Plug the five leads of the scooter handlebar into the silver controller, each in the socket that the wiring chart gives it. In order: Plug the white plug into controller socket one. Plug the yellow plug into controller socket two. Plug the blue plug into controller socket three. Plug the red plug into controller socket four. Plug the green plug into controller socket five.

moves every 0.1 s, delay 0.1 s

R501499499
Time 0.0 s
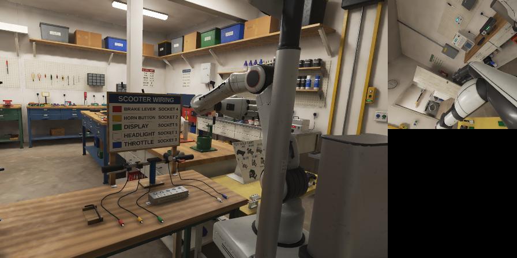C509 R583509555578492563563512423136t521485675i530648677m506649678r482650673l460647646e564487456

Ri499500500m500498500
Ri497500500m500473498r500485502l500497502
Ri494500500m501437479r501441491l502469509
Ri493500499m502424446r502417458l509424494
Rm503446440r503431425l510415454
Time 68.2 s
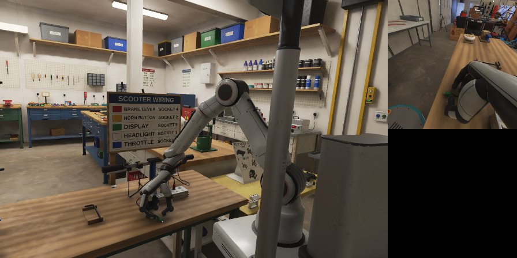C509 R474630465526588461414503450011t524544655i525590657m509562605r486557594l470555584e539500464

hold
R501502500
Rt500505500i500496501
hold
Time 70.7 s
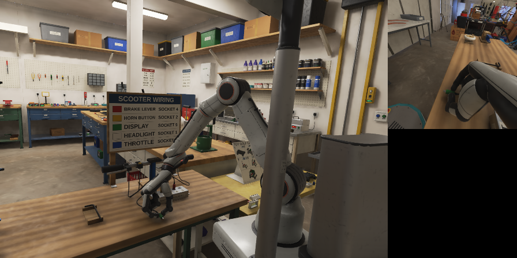C509 R475627465525589463414503449000t525551654i526580656m509563590r486559580l469559573e541498463

R509476511510495512500r500500503l501499502
R510478514510495513500t500503499m500499503
R511480516510495514500
R511482519510495514500
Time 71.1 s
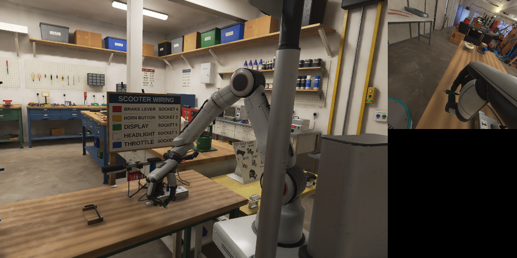C509 R477617471510597476418495444000t525551654i526580656m509563593r486559583l470558575e552490456

R512484521510494513500
R513486522510494513500m500501500
R514488523511495513500t501504498i501496498m500501498r500501499
R514490525511495513500m500501497r500501498l500501498
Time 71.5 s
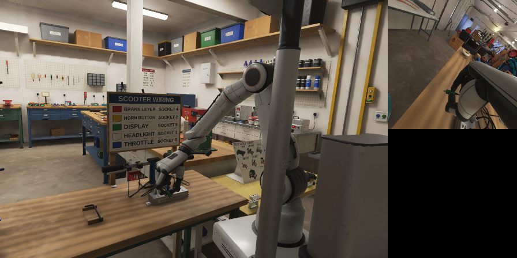C509 R481610481489599491425486436000t525551654i526581656m509562594r486559583l470558575e562486451

R514492526511495513500m500501497r500501497
R513494526510495513500m500501497l500501498
R513495526510495513500i501495498r499501498
R513498527511495513500t500505498
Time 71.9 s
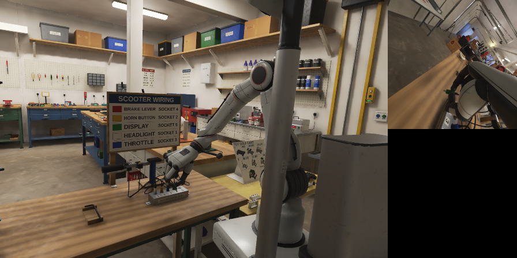C509 R485606493468595505433482428000t525552654i526580656m509564590r486560581l469559573e567485450

R512499528511495513500
R511501527511495513500t500506498i500494497
R510502526511495514500
R508504525511495514500
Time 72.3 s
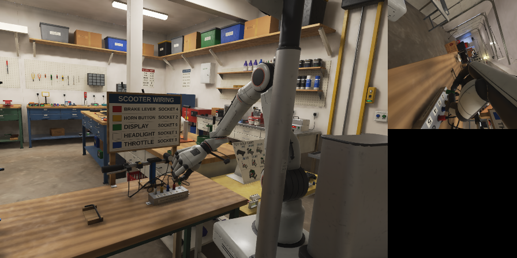C509 R489605506448584516444481420000t525552654i526580656m509564589r485561580l469559573e569486456

R507506524511495513500
R506507523511495513500
R504508521511496513500t501505498i501495498l500500499
R502510519511496514500t501504498i501496498
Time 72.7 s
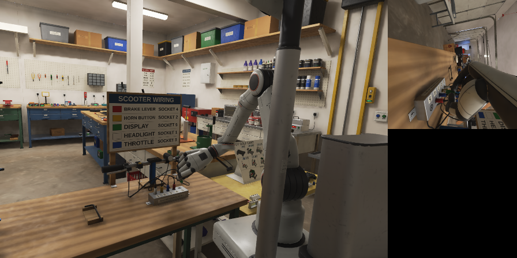C509 R491607518430567523454483413000t524552654i526580656m509564589r485561580l469559573e569490466

R500511517511495514500t501505498i501495498
R498512515510495513500t500503499i500497498l501500501
R497510510508497510500t500502500i500497499m500499502r500499502l502499502
R499504504t500503499m500499503r500499503l502499503
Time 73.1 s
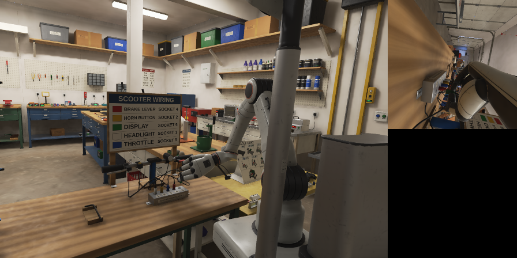C509 R490611526416547526465488407000t525552654i526580656m509564589r485561580l468559572e569498480

Rt500503499m500499504l501499503
Rr500499502
Rt501503499m500500502
R500502499
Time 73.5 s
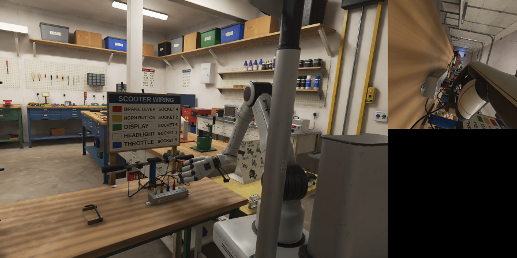C509 R489612527414543527466490407000t524551655i526580657m509563593r485560583l469558575e568500482

R500505498
R500507498
R501506498500500501500
R501505499
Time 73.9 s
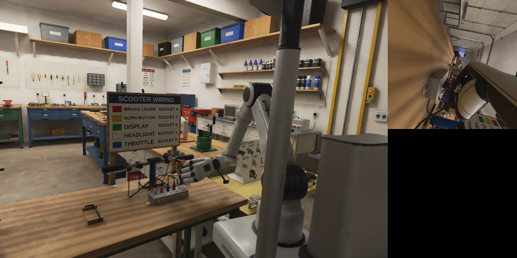C509 R489614527414543527466490407000t525551655i526580657m509563594r485559584l469558576e568501483

R501504499
R501503499
hold
hold
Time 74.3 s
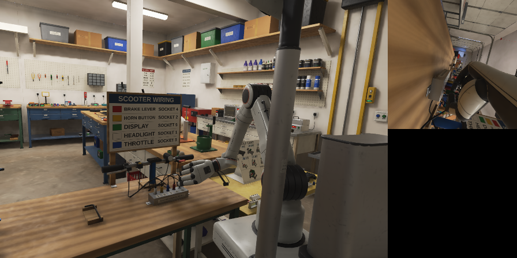C509 R489616526413542527466489407000t525551655i526580657m509563594r485559584l469558576e568503485

hold
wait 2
Rt500505498i501495497m500500501r500500501l501500501
R500500499t501509496i502492495m499500500r500500499l501500500
R501501499t501510496i502490495m500500498r500501498l501501498
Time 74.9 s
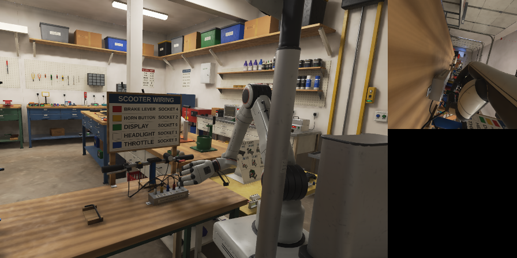C509 R489616527413542527466489407000t525552655i526580657m509563594r485559584l469558576e568503485

Rm500501496r500501497l500501497
R502502499t502512494i502489494r500501497
Rt502514493i502487492m500501498
R502502500t503516492i503485491m500500499r500501498l500501499
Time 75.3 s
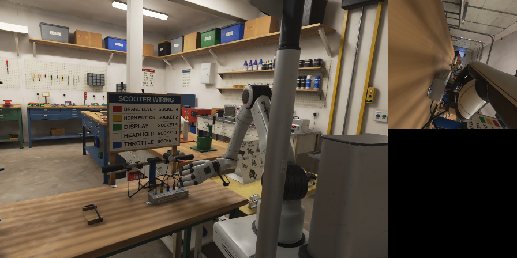C509 R489617527413542527466489407000t524552655i526579657m509564591r486560581l469559574e568503485

Rt503518491i503483490m500500499
R501503499t503520489i504481488
R501503499t504520489i500479486
R501502501t506520489
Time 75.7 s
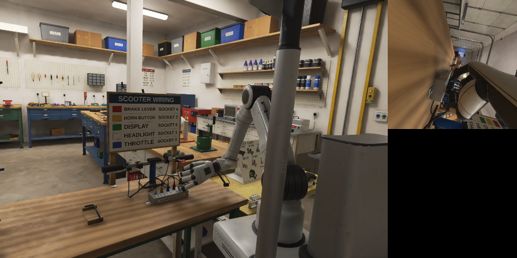C509 R489617526413542526466489406000t522553654i535579657m509564590r486561580l468560572e568503486

Rt508519490i501481488
R501501498t506517492i502484490m500500499l501500499
R501502498t507519490i504482488
R501503498t507521489i504480487l501500500
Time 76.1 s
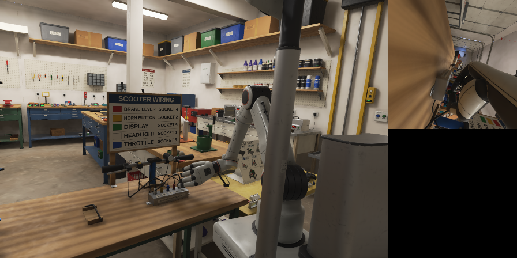C509 R490618527413542527466489407000t522553655i526580657m509564589r486561580l468560572e568504486

R501505498
R501506498
R501507498t507520489i503479486
R501506499
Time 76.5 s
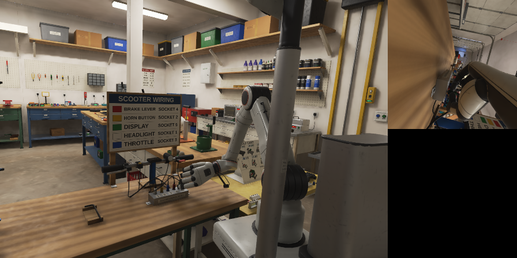C509 R490619527413542527466490406000t522554654i528580657m509564589r486561580l469560572e567504487

R501505499
hold
hold
R501501498t508516492i503483489
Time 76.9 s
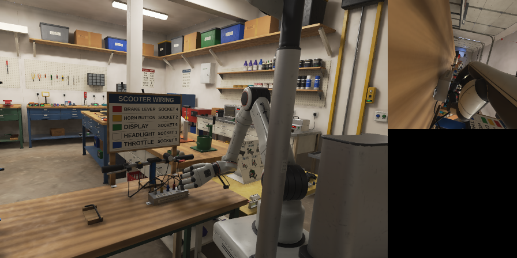C509 R490620527413542527466490407000t522554654i527580657m509564589r486561580l469560572e567505488

R501499497500500500500t508513494i502486491
R501499497t506510495i500487492
R501499498t506509496i498489493
Rt505508496i500491494
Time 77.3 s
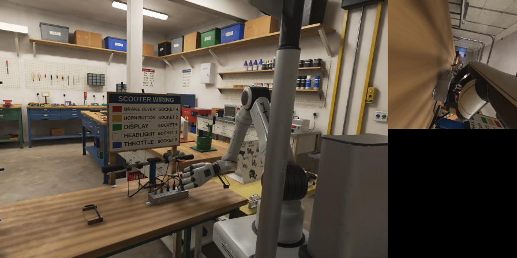C509 R490620527413542527466490407000t524553655i527580657m509564589r486561580l469560572e567505487

Ri501492495
Rt504507497i501493496
Rt503507497i501494496
Rt502505497i501495497
R501500499t500502499i500498499
Rt500499500i500501500
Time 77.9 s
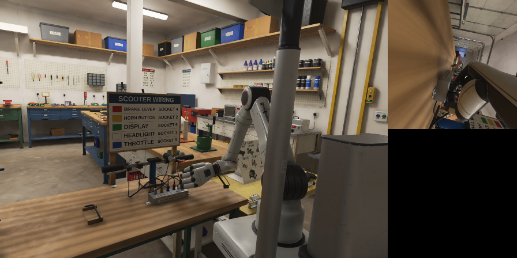C509 R489620527413542527466490406000t525552655i526579657m509564589r486561580l469560572e567504487

R501500499t500499500i500502500
R501500499t500498500i500502500
Rt500497500i500503500
R502499499
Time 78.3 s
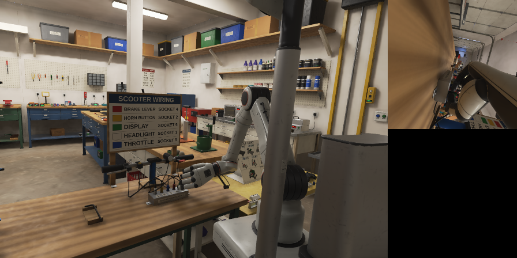C509 R490620526413542527466489407001t525550655i526581657m509564589r486561580l469560572e567505487

R506498497t500493500i499508500m500499506r500499502l500499502
R511496496t499489500i498512500m500498510r500499506l501497507
R518493494t499488501i498513500m500497511r500498505l500498505
R524490491m500500509r500498509l501498508
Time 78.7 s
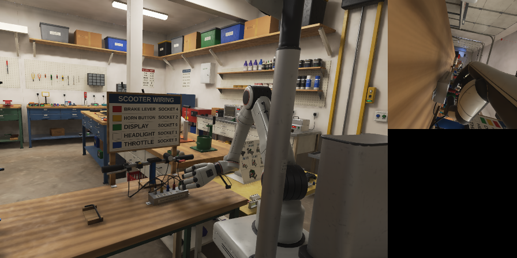C509 R493619526413542527466490407015t524541655i524592657m509562596r486560584l469557577e569504487

R529483489t500497500m500501506
R531475489t500500499m500501504r500499507l501499505
R530468489r500500503
R526465491r500499502l501500502
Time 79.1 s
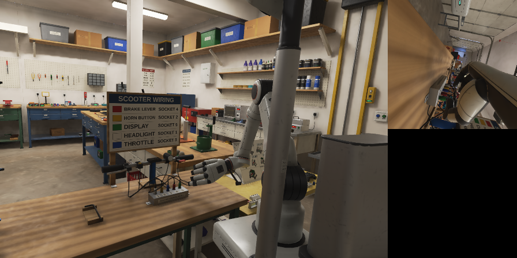C509 R506611522413542527466490407023t524536655i524598657m509562604r486558592l469556583e575498480

R520467493m500500501
R514473495
R507484497
hold
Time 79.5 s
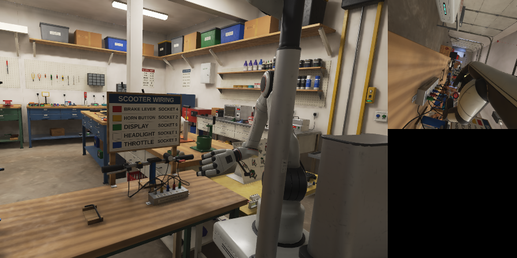C509 R514598519414542527465490407022t524536655i524598657m509562605r486557594l470556585e580490468

hold
hold
hold
hold
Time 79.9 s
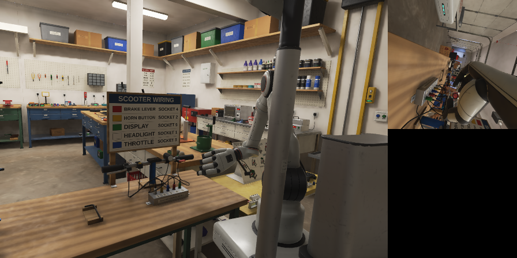C509 R514597519413542527466490407022t524536655i524598657m509562605r486557594l470556585e580490468

hold
hold
hold
hold
